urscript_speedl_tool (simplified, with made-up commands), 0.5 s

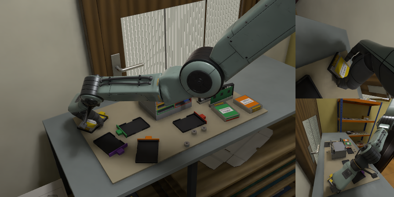R -248 627 863, 22 89 40, -87 -1 49, 41, tips 18 16 148, 19 99 150, 8 54 76, -14 51 67. Base. Camera 654, -3 53 85, 100 6 0

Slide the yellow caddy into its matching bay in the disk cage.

speedl(in_tool([-0.061, 0.001, -0.015, 0.01, 0.56, 0.00]), a=5)
rq_move(132)
set_thumb([0.002, -0.021, 0.000])
set_index([0.000, 0.018, 0.000])
set_middle([0.000, -0.005, 0.021])
set_ring([0.000, -0.007, 0.019])
set_base([0.000, 0.000, 0.000])
